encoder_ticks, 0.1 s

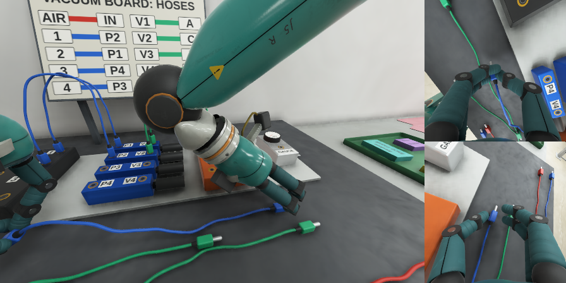R joints 101 18 -109 92 -91 98 56, 387 -116 38, 9 -69 -72, -80 -48 36, 22, tips 0 -20 145, 12 19 146, -12 19 147. L joints 111 67 -123 132 -95 61 64, 311 252 62, -4 18 -98, 95 -30 -10, 0, tips 0 8 143, 12 1 143, -12 -14 147. Torso joints 483. Base. Head 0 29. Camera 199 0 246, 88 0 -48, 0 -100 0
3201,2252,810,3099,1013,3167,2682,22,0,-20,145,12,19,146,-12,19,147,3316,2805,650,3546,972,2743,2776,0,0,8,143,12,1,143,-12,-14,147,483,0,0,2048,2049,2374

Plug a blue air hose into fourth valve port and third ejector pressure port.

3181,2240,799,3081,999,3155,2679,17,0,-16,145,12,16,146,-12,15,147,3316,2805,650,3547,972,2744,2776,0,0,0,139,12,4,141,-12,1,140,483,0,0,2048,2049,2374
